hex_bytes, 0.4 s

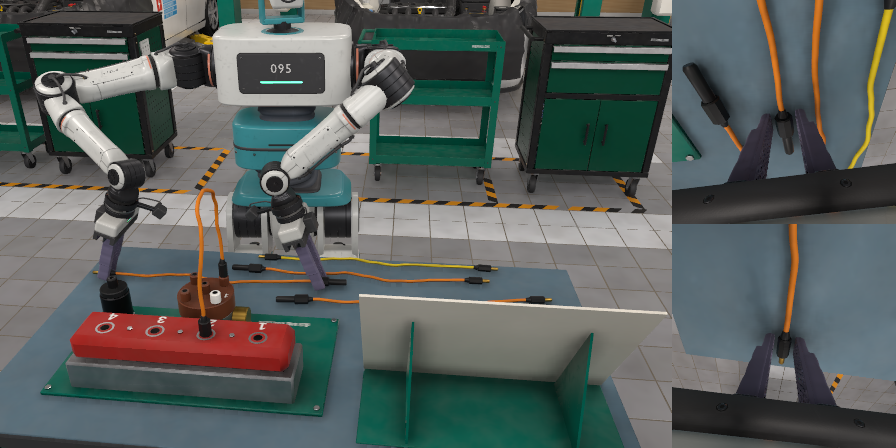R -534 743 1211, -34 94 4, -12 0 -99, 25. L -42 743 1167, 34 94 -3, 9 0 100, 30. Base. Camera 759, 0 46 89, 100 1 0

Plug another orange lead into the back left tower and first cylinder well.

8007FF8007F27F87EDFFF800800800800800800FF2800800800
